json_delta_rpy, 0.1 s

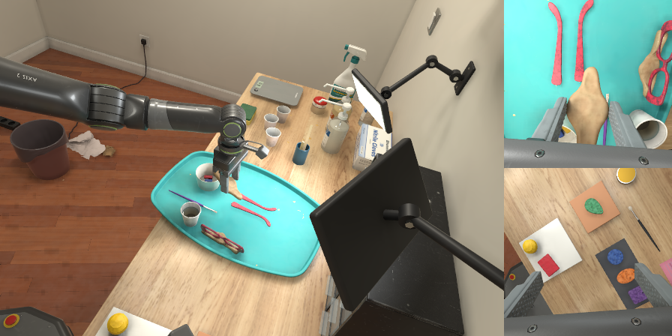R 597 45 258, 3 26 -96, 90 -43 -9, 110. L 534 589 113, 8 -2 -100, -17 -99 1, 50. Camera 697 -33 814, -12 70 -70, 94 30 14

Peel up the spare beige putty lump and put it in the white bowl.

{"right": {"position": {"x": 0.0, "y": -0.1, "z": 0.0}}, "left": {"position": {"x": -18.8, "y": 12.3, "z": 2.0}, "rotation": {"roll": 0.5, "pitch": 2.5, "yaw": 0.0}, "grip": 0.40}}
